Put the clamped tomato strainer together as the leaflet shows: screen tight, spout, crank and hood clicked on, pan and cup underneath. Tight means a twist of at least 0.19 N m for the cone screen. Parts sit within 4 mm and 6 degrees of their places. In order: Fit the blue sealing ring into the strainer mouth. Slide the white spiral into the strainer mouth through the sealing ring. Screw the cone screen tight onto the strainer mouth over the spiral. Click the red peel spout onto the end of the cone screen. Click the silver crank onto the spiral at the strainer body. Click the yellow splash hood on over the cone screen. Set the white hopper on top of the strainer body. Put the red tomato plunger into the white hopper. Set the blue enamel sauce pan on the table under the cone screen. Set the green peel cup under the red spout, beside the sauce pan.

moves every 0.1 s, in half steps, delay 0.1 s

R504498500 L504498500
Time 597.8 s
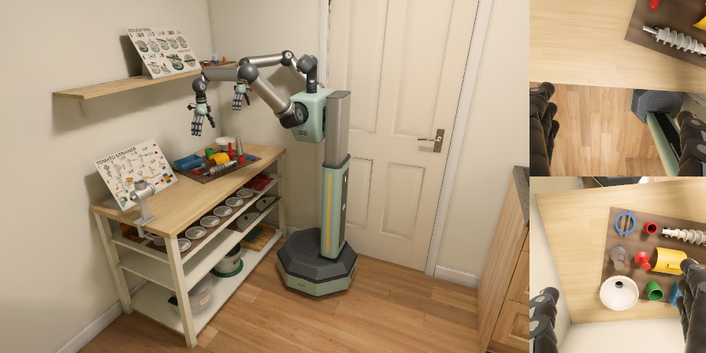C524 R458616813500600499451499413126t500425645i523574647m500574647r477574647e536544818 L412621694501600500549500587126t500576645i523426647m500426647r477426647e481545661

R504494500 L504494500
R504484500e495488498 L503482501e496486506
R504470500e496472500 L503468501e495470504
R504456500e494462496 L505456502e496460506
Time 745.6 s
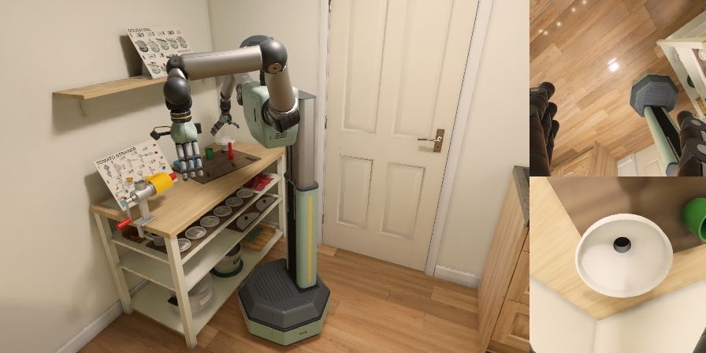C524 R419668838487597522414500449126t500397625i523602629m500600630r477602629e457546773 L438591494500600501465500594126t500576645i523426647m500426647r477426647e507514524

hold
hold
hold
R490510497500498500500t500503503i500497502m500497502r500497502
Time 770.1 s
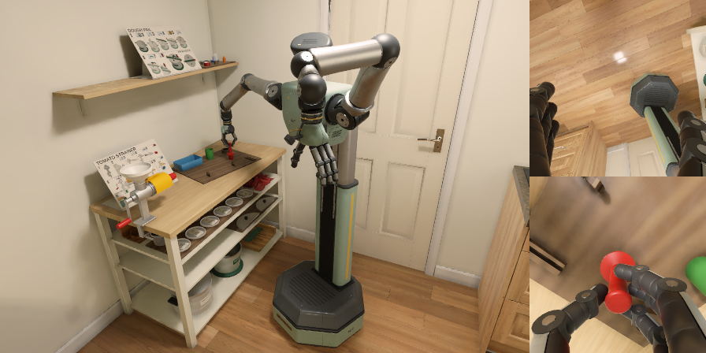C524 R429682804500600500400500499018t500483644i523505646m500519647r477503646e475569752 L532591473500600501442500581126t500576645i523426647m500426647r477426647e591514520

R502494499t500515494m500489497r500493497
R502480499500498500500i500496498m500488496
R504462499t500510496m500485495
R502438495500492500500m500483494
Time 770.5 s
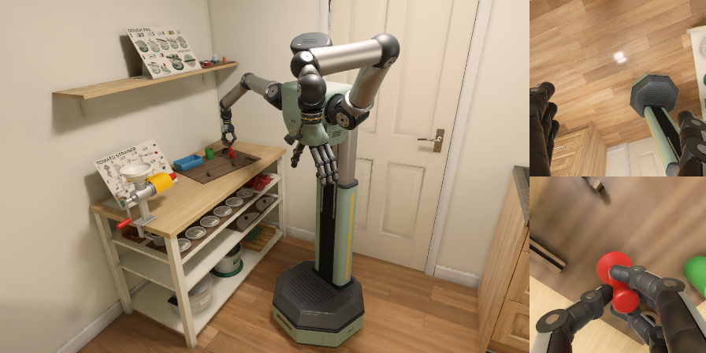C524 R429678804500600500400500498016t500487643i523500643m500521648r477496643e476566753 L532591474500600501442500581126t500576645i523426647m500426647r477426647e591514520

R501416487498484501500i500499500
R497404475498470501500
R493404464500456500500
R491412459500450500500e510420475
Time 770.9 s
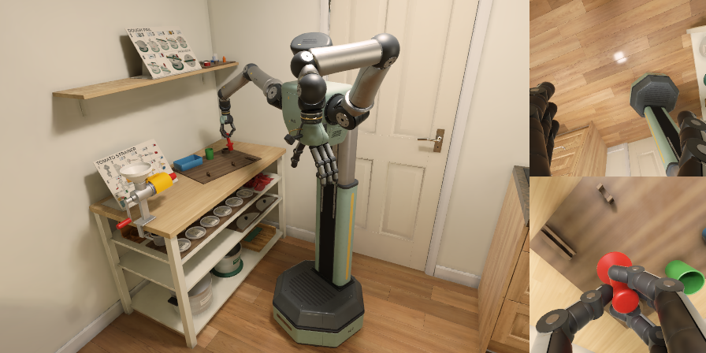C524 R427658799500600501403500475016t500487643i523500643m500521648r477496643e481550751 L532591474500600500442500581126t500576645i523426647m500426647r477426647e591514520

R491416459498448501500
R490416457498446501500
R490416457498446501500
R491416459498446501500
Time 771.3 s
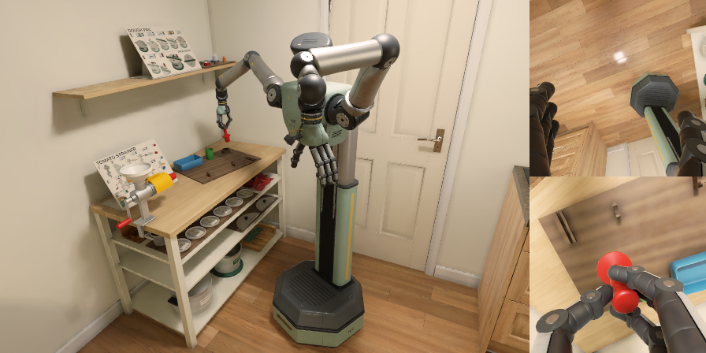C524 R425640789499600500421499438016t500487643i523500643m500521648r477496643e483534744 L532591473500600501442500581126t500576645i523426647m500426647r477426647e591514520

R492416458500446500500
R492416458500448500500
R490416457498448501500
R491416459498446501500
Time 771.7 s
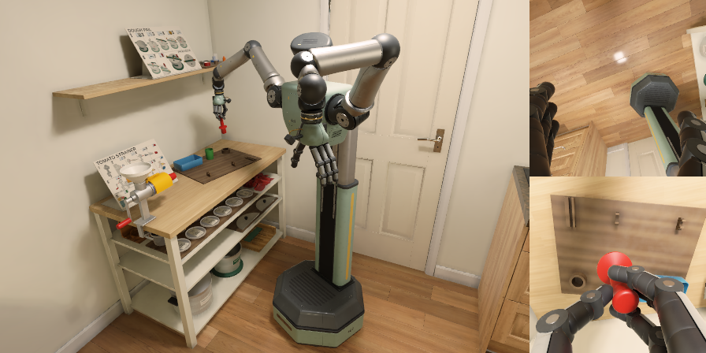C524 R422622780498600500452499412016t500487643i523500643m500521648r477496643e485521735 L532591473500600501442500581126t500576645i523426647m500426647r477426647e591514520

R491416459500446500500
R491420461500450500500t500508497m500482493
R492428462498454501500
R494444472498464501500
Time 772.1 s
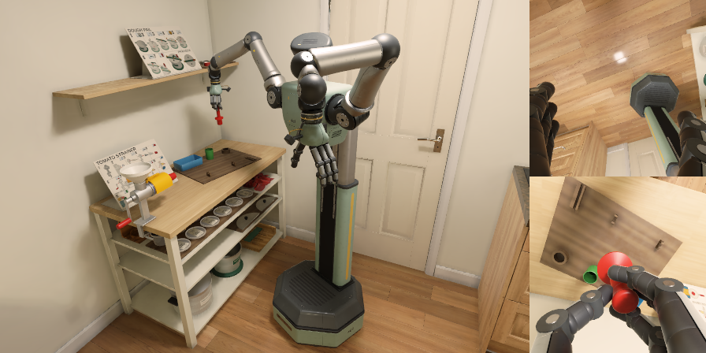C524 R420605770498600500490500400016t500487643i523500643m500521647r477496643e486511724 L532591473500600501442500581126t500576645i523426647m500426647r477426647e591514520

R498464484500476500500
R500482494
R502494499498498501500
hold
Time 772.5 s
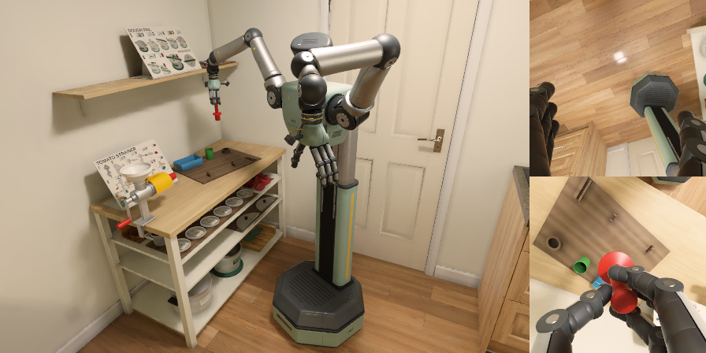C524 R419600768498600499501499400016t500486644i523500643m500520647r477496643e487508721 L532591473500600501442500581126t500576645i523426647m500426647r477426647e591514520

hold
hold
B505503507
B514509521
